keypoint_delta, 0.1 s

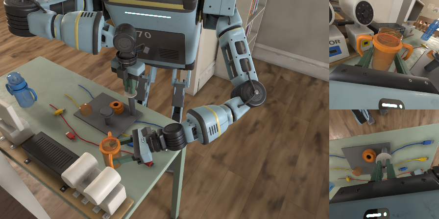R -122 599 722, -1 100 0, 88 1 -47, 13. L -161 683 495, -96 21 -16, -16 0 99, 59. Base. Camera 739, 1 70 72, 100 -1 0

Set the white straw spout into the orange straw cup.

R500491500504500498496500502 L500500500501500494499500506 B500500500
